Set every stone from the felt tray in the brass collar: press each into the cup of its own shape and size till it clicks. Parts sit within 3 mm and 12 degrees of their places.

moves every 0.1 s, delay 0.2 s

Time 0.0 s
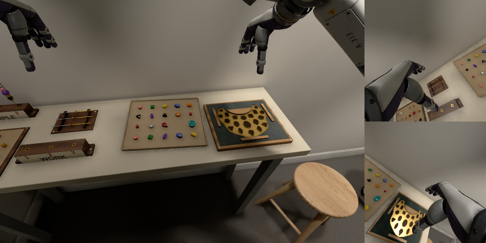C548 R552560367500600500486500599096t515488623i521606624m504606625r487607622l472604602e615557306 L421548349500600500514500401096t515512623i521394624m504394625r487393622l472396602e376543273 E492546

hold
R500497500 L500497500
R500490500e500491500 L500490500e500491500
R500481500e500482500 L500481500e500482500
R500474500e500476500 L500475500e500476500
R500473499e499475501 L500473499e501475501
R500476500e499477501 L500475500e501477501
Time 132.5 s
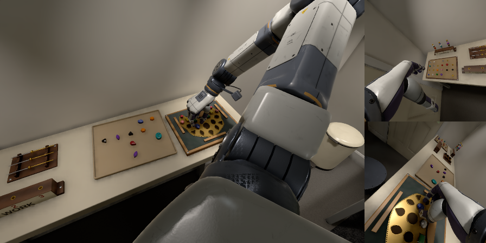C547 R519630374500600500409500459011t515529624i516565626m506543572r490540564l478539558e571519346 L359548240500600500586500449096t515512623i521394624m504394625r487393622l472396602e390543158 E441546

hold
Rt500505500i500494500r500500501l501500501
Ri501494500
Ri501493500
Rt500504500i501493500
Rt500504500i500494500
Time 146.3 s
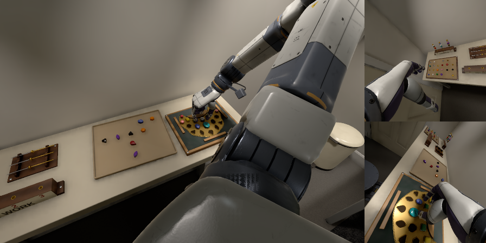C547 R522626377500600500402500480019t515523624i515571625m506544574r490541564l478540558e572515343 L359548240500600500586500449096t515512623i521394624m504394625r487393622l472396602e390543158 E441546

R463500504501532501500r500499501
R462500504501532500500
R462500504500532500500
R463500505500531500500
R463500505501531500500
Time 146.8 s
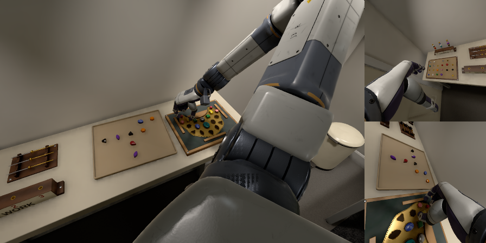C547 R504626379500600500406500533022t515521624i515572625m506544574r490540566l479539559e568514344 L359548240500600500586500449096t515512623i521394624m504394625r487393622l472396602e390543158 E441546

R463500506501531500500e477514518
R462500505501532500500e478520520
R463500505501531500500e478527521
R465500505501530500500e475529521
R466499506500530500500e462520519
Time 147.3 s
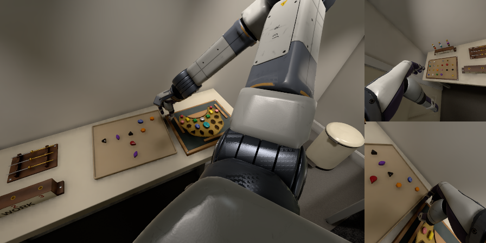C547 R485626381500600500437500578022t515521624i515572625m506544574r490540566l479539559e557519352 L359548240500600500586500449096t515512623i521394624m504394625r487393622l472396602e390543158 E441546

R465500506500530500500e446506515
R465502505501528500500e437497509
R468506502501525500500e438497504
R474509501500521500500
R480509502500516500500
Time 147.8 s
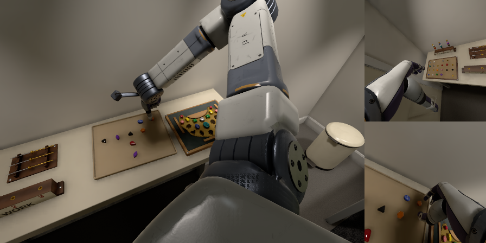C547 R468627384500600500484500599022t515521624i515572625m506544574r490540566l479539559e536526360 L359548240500600500586500449096t515512623i521394624m504394625r487393622l472396602e390543157 E441546

R487509502500511500500
R491507502500507500500
R495505501500504500500
R497503500
R499502500
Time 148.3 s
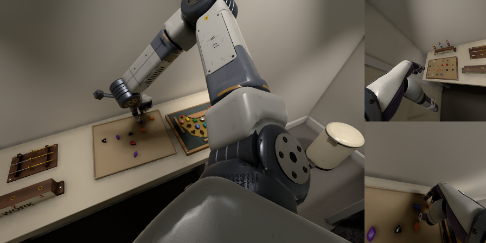C547 R458631385500600500510500599022t515521624i515572625m506544574r490540566l479539559e517527361 L359548240500600500586500449096t515512623i521394624m504394625r487393622l472396602e390543158 E441546

hold
hold
hold
hold
R500508500500496500500t500509500i500491500
R499514499500493500500t500502500i500498500
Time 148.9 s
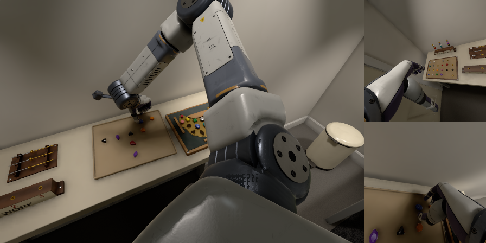C547 R458632385500600500511500599022t515521624i515572625m506544574r490540566l479539559e516527361 L359548240500600500586500449096t515512623i521394624m504394625r487393622l472396602e390543158 E441546

R500515500500494500500t500502500i500497500m500500498r500500499l500500499
R500511500t500504500i500494500m500500501r500500501l501500500
R500506500t500504500i500495500m500500501
Rt500504500i500494500m500500501r500500501l500500501
Rt500504500
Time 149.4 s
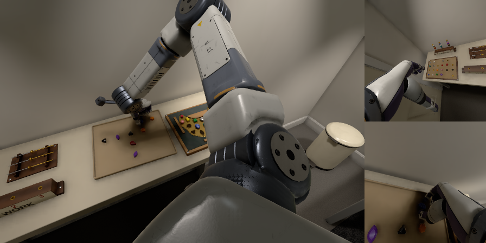C547 R458637385500600500505500600012t515527624i515565626m506543574r490540566l479539559e515530361 L359548240500600500586500449096t515512623i521394624m504394625r487393622l472396602e390543157 E441546

Rt500502500i500498500
Rt500502500i500496499m500500499r500500499l500500499
Rm500500498r500501498l501500498
Rt500502499m500500498
Rt500503499m500500498r500500498
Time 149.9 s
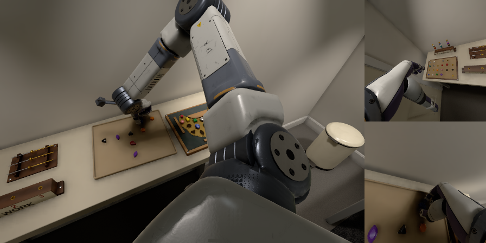C547 R457637385500600500505500600007t515530624i515561626m506544574r490540566l478539559e515530361 L359548240500600500586500449096t515512623i521394624m504394625r487393622l472396602e390543158 E441546

Rl500500499
R500500500r500500499
R500497500
R500494500
R500487500
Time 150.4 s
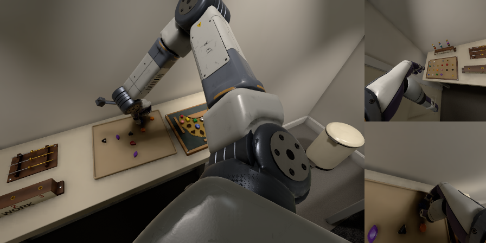C547 R457637385500600500505500600007t515530624i515560625m507544572r490540564l479539557e515530361 L359548240500600500586500449096t515512623i521394624m504394625r487393622l472396602e390543158 E441546

R500484500
R500487500
hold
hold
hold
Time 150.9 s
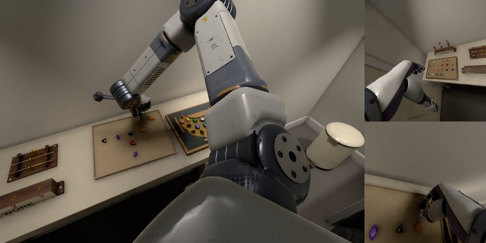C547 R457631385500600500505500600007t515530624i515560625m507544572r490540563l479539557e517527361 L359548240500600500586500449096t515512623i521394624m504394625r487393622l472396602e390543158 E441546

R505494500500495500500
R512488500500490500500
R522485499500485501500
R529488499500480501500
R533493499500477500500e563505496
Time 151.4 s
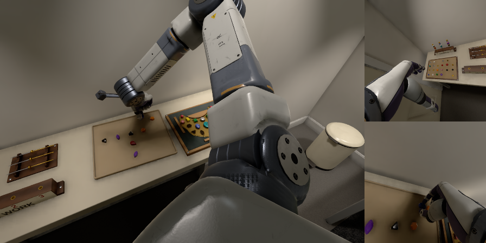C547 R461628385500600500496500600007t515530624i515560625m507544572r490540563l479539557e523526361 L359548240500600500586500449096t515512623i521394624m504394625r487393622l472396602e390543158 E441546

R534498499500475500500e564509492
R533500498500475500500e555502488
R532501497500475500500e541490484
R533500498500475500500e527476481
R536500498500474500500
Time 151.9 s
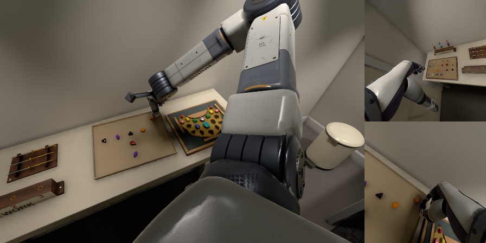C547 R477626384500600500456500590007t515530624i515560625m507544572r490540563l479539557e552528358 L359548240500600500586500449096t515512623i521394624m504394625r487393622l472396602e390544157 E441546

R540500499500472500500
R543500499500470500500
R543500498499470499500
R543501498499470499500
R541501498499470500500
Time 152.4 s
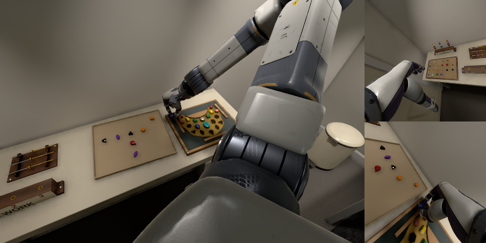C547 R496626383499600501419499559007t515530624i515560625m507544572r490540563l479539557e564517348 L359548240500600500586500449096t515512623i521394624m504394625r487393622l472396602e390543158 E441546

R541501498499470500500
R542500498499470500500
R542500498500470500500
R540500498500470500500
R536500498499473499500
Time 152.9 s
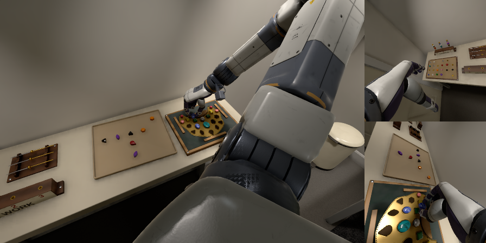C547 R517626382500600500401500510007t515530624i515560625m507544572r490540563l479539557e571514343 L359548240500600500586500449096t515512623i521394624m504394625r487393622l472396602e390543158 E441546

R531501499499477499500t501502500m500500499
R524503499499481500500
R518505499499486500500
R513506499500490500500
R509506499500494500500
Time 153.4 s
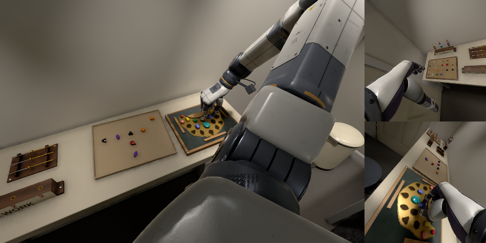C547 R533627381500600500405500469007t515530624i515560625m507544571r490540563l479539557e573517343 L359548240500600500586500449096t515512623i521394624m504394625r487393622l472396602e390543158 E441546

R504505500500497500500
R502503500
R501502501500500499500
hold
R500500500
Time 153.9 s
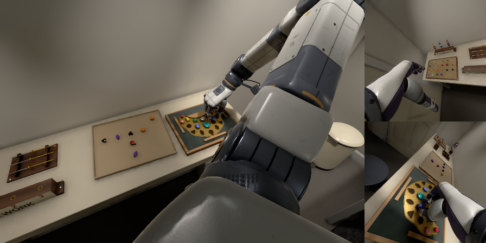C547 R536629381500600500408500462007t515530624i515560625m507544571r490540563l479539557e573520344 L359548240500600500586500449096t515512623i521394624m504394625r487393622l472396602e390543158 E441546

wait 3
R500503500500497500500
R500506500500495500500
R500507500500496500500
R500507500500498500500
R500506500
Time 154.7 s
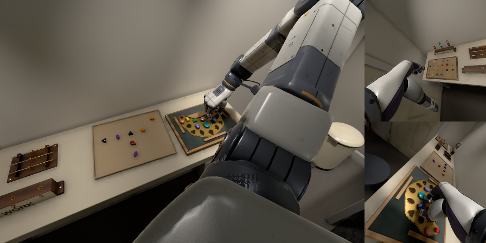C547 R536630381500600500409500459007t515530624i515560625m507544571r490540563l479539557e573521345 L359548240500600500586500449096t515512623i521394624m504394625r487393622l472396602e390543158 E441546

R500505500
R500503500
hold
hold
R500500500
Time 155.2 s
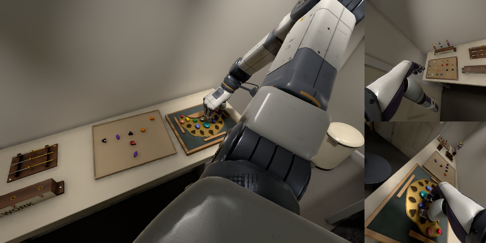C547 R536633381500600500410500457007t515530624i516560625m507544571r490540563l479539557e573523346 L359548240500600500586500449096t515512623i521394624m504394625r487393622l472396602e390543158 E441546

Rt500501500i500499500
R500499500t500499500i500501500
R500498500t500497500i500503500
R500494500t500497500i500503500
R500490500i499504500
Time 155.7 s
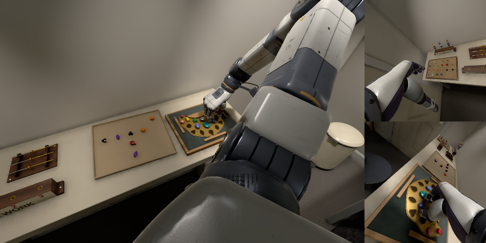C547 R536632381500600500410500457008t515529625i515561626m507544571r490540563l479539557e573523346 L359548240500600500586500449096t515512623i521394624m504394625r487393622l472396602e390543158 E441546

R500491500t500501500m500500502r500500501l500500501
R501494500t500501500r500500502l500500502
Ri500501500
Rm500500502
Rr500500501
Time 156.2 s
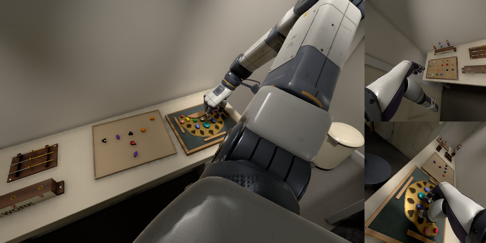C547 R536629381500600500410500457011t515528625i515565626m507544573r490540565l478539559e573520345 L359548240500600500586500449096t515512623i521394624m504394625r487393622l472396602e390543158 E441546

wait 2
Rt500506500i501495500
hold
Rt500506500i501494500
Rt500505500i500494500
Rt500505500i500495500
Rt499505500i500494500
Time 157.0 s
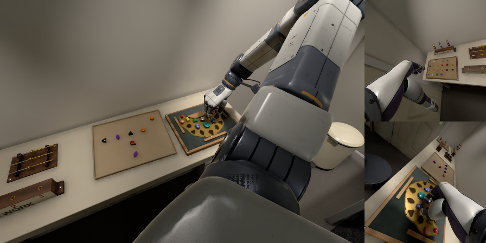C547 R536629381500600500410500457003t515534625i516561626m507544574r490540566l478539559e572520345 L359548240500600500586500449096t515512623i521394624m504394625r487393622l472396602e390543158 E441546

Rt500505500i501494500
Rt500505500
R500503500t500506498i501494498m500500499
R500508500t501511496i502489496m500500497r500500497l501500498
R500513500
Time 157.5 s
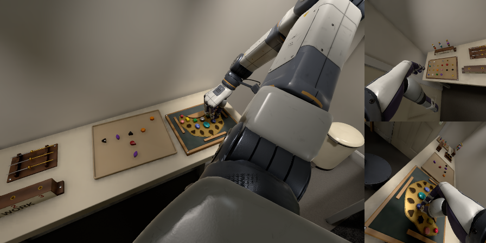C547 R536629381500600500410500457000t515540625i517553626m507544574r490540566l478539559e572520345 L359548240500600500586500449096t515512623i521394624m504394625r487393622l472396602e390543158 E441546

R500514501t501507498i501492498m500500497r500500497l501500497
R500516500t501508497i501492497m500500497r500500497
Rm500500497l500501498
Rr500501498
Rt501509498
